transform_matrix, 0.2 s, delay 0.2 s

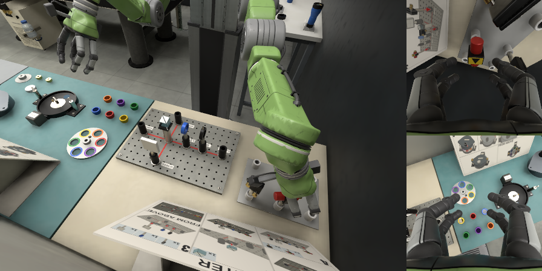R 558 -196 241, 59 -16 -79, -26 -97 0, 50, tips 18 -33 147, 18 33 147, -18 33 147, -18 -33 147. L 619 517 121, -20 39 -90, -89 -46 0, 64, tips 19 40 146, 18 -40 147, -18 -39 146, -18 39 147. Base. Camera 889 378 586, -56 -24 -79, -41 91 1
right matrix: 0.761 -0.259 0.595 0.558 -0.204 -0.966 -0.159 -0.196 0.616 0.000 -0.788 0.241; gripper: 0.050; thumb: 0.018 -0.033 0.147; index: 0.018 0.033 0.147; middle: -0.018 0.033 0.147; ring: -0.018 -0.033 0.147
left matrix: 0.414 -0.888 -0.198 0.619 -0.799 -0.459 0.389 0.517 -0.436 -0.003 -0.900 0.121; gripper: 0.064; thumb: 0.019 0.040 0.146; index: 0.018 -0.040 0.147; middle: -0.018 -0.039 0.146; ring: -0.018 0.039 0.147
base: 0.000 0.000 0.000

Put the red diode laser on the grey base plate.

right matrix: 0.761 -0.259 0.595 0.558 -0.205 -0.966 -0.159 -0.196 0.616 -0.001 -0.788 0.241; gripper: 0.051; thumb: 0.018 -0.034 0.146; middle: -0.018 0.034 0.147
left matrix: 0.379 -0.907 -0.182 0.616 -0.816 -0.420 0.396 0.517 -0.436 -0.002 -0.900 0.111; gripper: 0.030; thumb: 0.019 0.020 0.147; index: 0.018 -0.022 0.147; middle: -0.018 -0.020 0.147; ring: -0.018 0.020 0.147
